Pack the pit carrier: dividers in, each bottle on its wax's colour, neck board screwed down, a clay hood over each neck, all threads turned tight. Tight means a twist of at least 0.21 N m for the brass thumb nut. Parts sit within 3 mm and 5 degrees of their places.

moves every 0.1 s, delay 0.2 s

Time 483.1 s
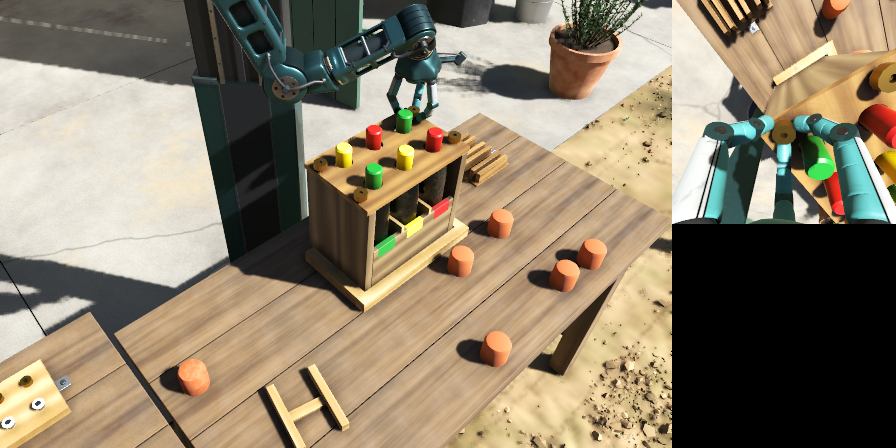C545 R544686521500600500482500402027t500478652i519511652m481511652e479650501

R499500500500541500500t500505498i494496498m507496497
R499499500500554500500t500503498i495497498
R499499500501554500500t500502499i496498499m505497498
R499499500501541499500t500501499i498499499m502499499
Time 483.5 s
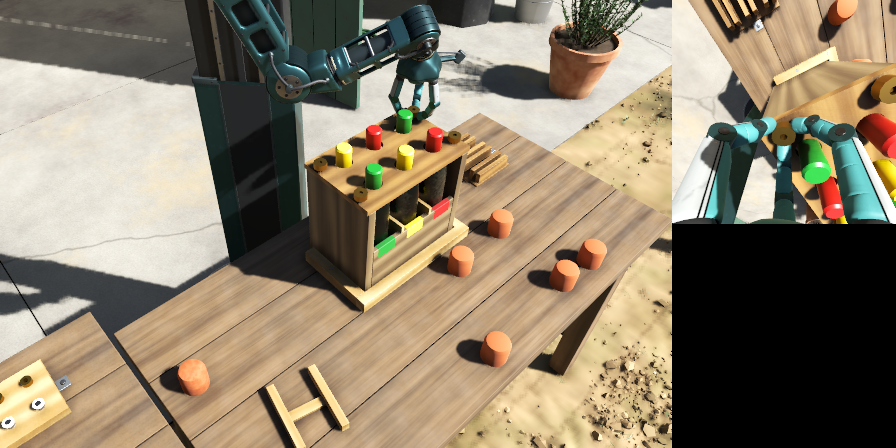C545 R544686521500600499455499411022t500480652i516509651m483510652e474652501

R500499501500521499500t500501500i500500499m499500500
R500500500499488500500t500499500i501500500m499501500
R499500500499460500500m499501500
R500500500500446500500
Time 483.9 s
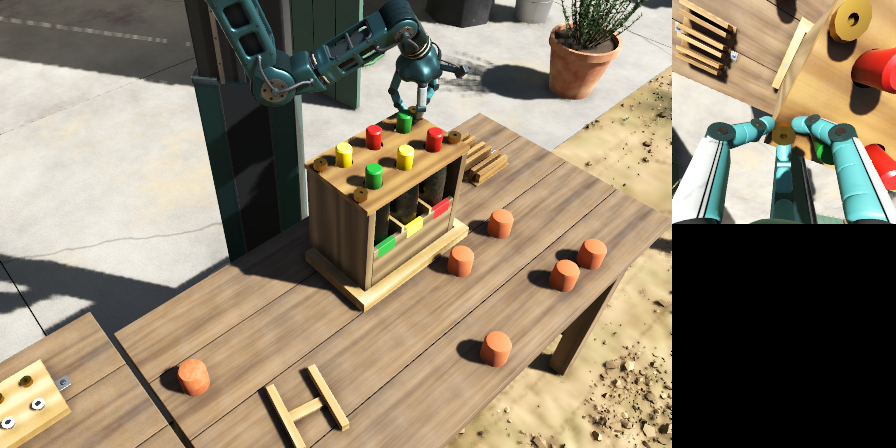C545 R544686522500600500421500439024t500479652i517510652m482511652e471653502

R501500500501446500500t500499501i501501501m501499501
R501499500501460500500t500503499i496498498m505497498
R500499500500480500500t500507498i491495496m510494496
R500500500500512500500t500509496i488493494m511493494
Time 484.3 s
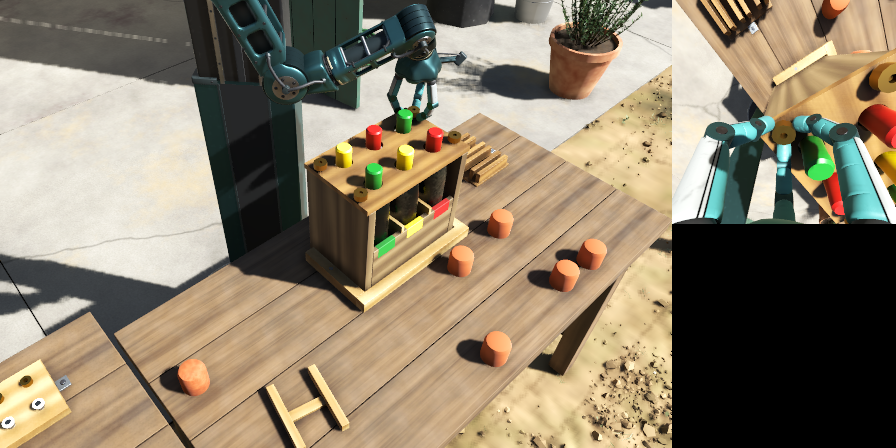C545 R544686521500600500481500402027t500478652i519511652m481511653e479650501

R500500500500541500500t500506498i493496497m508495496
R499499500500555500500
R499499500500554500500t500503499i495497498m506497497
R500499501500540499500t500502499i498499499m502499499
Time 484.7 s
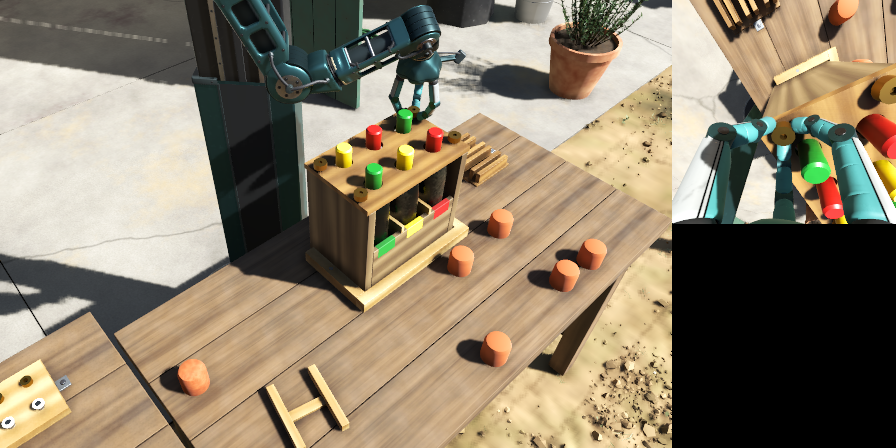C545 R544686521500600500455499411022t500480652i516509651m483510652e474652501

R500499501500520499500t500500499i500500499m499500500
R500500500500488500500t500499500i501500500m499501500
R499500500499460500500t500498500i501500500m499501500
R500500500500446500500
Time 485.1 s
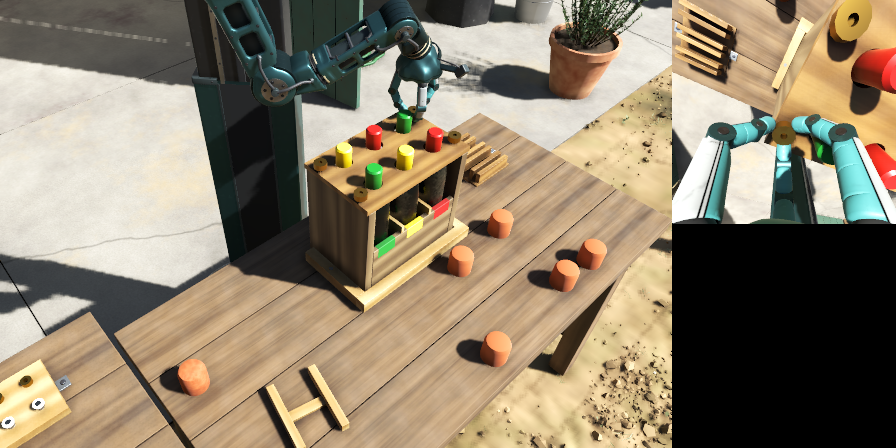C545 R544686522500600500421500439024t500479651i518510651m482510652e471653502

R501500500500446500500t500498501i502501501m501499500
R501499500501462500500t500503499i496498498m505497498
R500499500501480500500t500507498i491495496m510494496
R500500500500492500500t500511496i487492494m513492494
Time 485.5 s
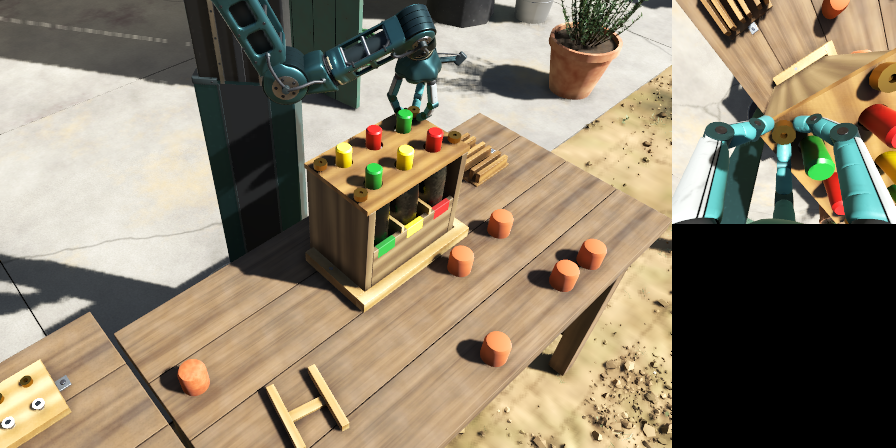C545 R544686521500600499481500402027t500477652i519511652m482511652e479650501

Rt500507497i490494496m510494495
Rt500504498i493496497m508496496
hold
R500500500500504500500i494497497
